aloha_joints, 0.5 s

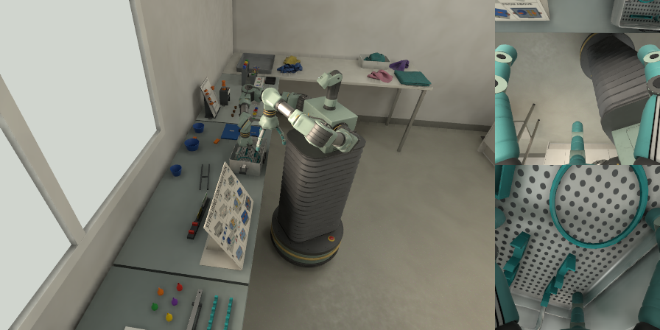R joints 95 46 -107 116 -119 90 -103, 440 -212 40, 0 1 -100, 84 -55 -1, 142, tips 0 -90 140, 76 44 142, -77 45 141. L joints 122 25 -89 94 -105 127 -62, 442 92 343, 0 0 -100, 0 -100 0, 142, tips 0 82 147, 71 -41 147, -71 -41 147. Torso joints 325. Base. Camera 995 1156 1143, -30 -72 -63, -93 37 2
[2.127, 0.432, -1.553, 1.645, -1.828, 2.213, -1.084, 1.00, 0.000, 0.082, 0.147, 0.071, -0.041, 0.147, -0.071, -0.041, 0.147, 1.666, 0.795, -1.876, 2.023, -2.076, 1.571, -1.802, 1.00, 0.000, -0.090, 0.140, 0.076, 0.044, 0.142, -0.077, 0.045, 0.141, 0.325, 0.000, 0.000, 0.000]

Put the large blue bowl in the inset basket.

[2.127, 0.432, -1.553, 1.646, -1.828, 2.213, -1.083, 1.00, 0.000, 0.082, 0.147, 0.071, -0.041, 0.147, -0.071, -0.041, 0.147, 1.786, 0.806, -1.841, 2.037, -1.986, 1.667, -1.862, 1.00, 0.000, -0.100, 0.135, 0.087, 0.050, 0.134, -0.087, 0.050, 0.134, 0.325, 0.000, 0.000, 0.000]
